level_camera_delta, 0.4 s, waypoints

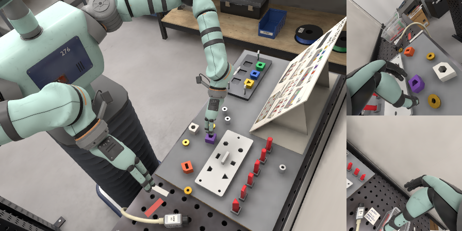R -175 500 255, 0 100 0, 76 0 -65, 81, tips 13 -10 103, 18 89 104, 3 89 105. L 3 784 561, 0 100 0, 32 0 95, 49, tips 12 -9 104, 18 -70 105, 4 -70 105. Base. Camera 866, -14 78 62, 98 18 0

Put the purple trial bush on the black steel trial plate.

R500499500500500500500 L486499481499512500500t500500500i500500500m500500500 B500500500
